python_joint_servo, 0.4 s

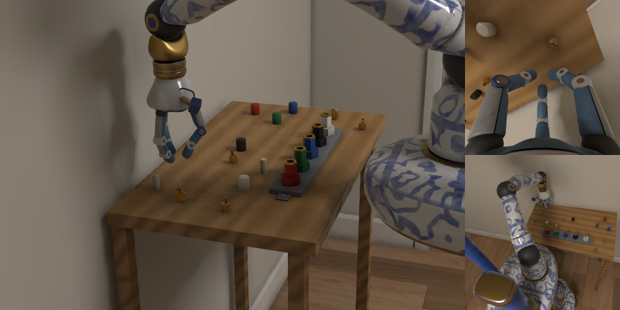R joints -41 52 -50 86 43 62 -40, 578 95 78, -1 0 -100, 93 38 -1, 22, tips 0 -19 146, 17 9 147, -16 9 146. Torso joints 511. Base. Camera -12 1306 625, 34 -86 -38, -93 -35 -3
arm.servo_j([-0.721, 0.914, -0.869, 1.503, 0.751, 1.091, -0.704])
arm.gripper.move(0.022)
arm.move_thumb(0.000, -0.019, 0.146)
arm.move_index(0.017, 0.009, 0.147)
arm.move_middle(-0.016, 0.009, 0.146)
torso.move(0.511)
base.move(0.000, 0.000, 0.000)

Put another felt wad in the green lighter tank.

arm.servo_j([-0.649, 1.031, -0.826, 1.321, 0.781, 1.114, -0.613])
arm.move_index(0.016, 0.009, 0.147)
arm.move_middle(-0.017, 0.009, 0.147)
